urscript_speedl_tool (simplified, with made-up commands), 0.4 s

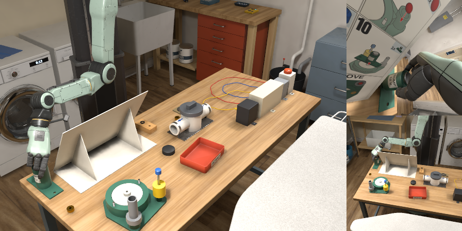R -523 884 1042, -30 95 -9, 28 -1 -96, 31, tips 20 22 149, 23 91 150, 8 53 82, -14 49 73. Base. Camera 1819, -1 53 85, 100 1 0

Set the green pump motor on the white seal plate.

speedl(in_tool([-0.025, 0.011, -0.086, -0.01, 0.01, -0.04]), a=5)
rq_move(218)
set_thumb([0.000, 0.000, 0.000])
set_index([0.000, 0.000, 0.000])
set_middle([0.003, 0.000, -0.008])
set_ring([0.000, 0.003, -0.008])
set_base([0.000, 0.000, 0.000])
